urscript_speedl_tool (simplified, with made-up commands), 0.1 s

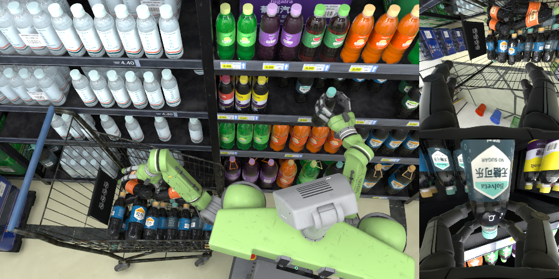R 391 1162 779, -25 2 97, -97 -1 -25, 54, tips 18 -34 146, 18 36 146, -18 21 146, -18 -20 146. L -350 1373 539, -46 89 4, 87 46 -20, 126, tips 18 73 147, 18 -73 147, -18 -74 147, -18 73 147. Base. Camera 2432, -5 88 47, 100 5 0

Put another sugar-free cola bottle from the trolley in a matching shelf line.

right: speedl(in_tool([0.002, -0.062, 0.151, 0.05, -0.04, -0.03]), a=5)
right: rq_move(176)
right: set_thumb([0.000, 0.000, 0.000])
right: set_index([0.000, 0.000, 0.000])
right: set_middle([0.000, 0.009, 0.010])
right: set_ring([0.000, 0.000, 0.000])
left: speedl(in_tool([0.046, 0.046, 0.111, -0.53, 0.84, -0.39]), a=5)
left: rq_move(0)
left: set_thumb([0.000, 0.000, 0.000])
left: set_index([0.000, 0.000, 0.000])
left: set_middle([0.000, 0.000, 0.000])
left: set_ring([0.000, 0.000, 0.000])
set_base([0.000, 0.000, 0.00])
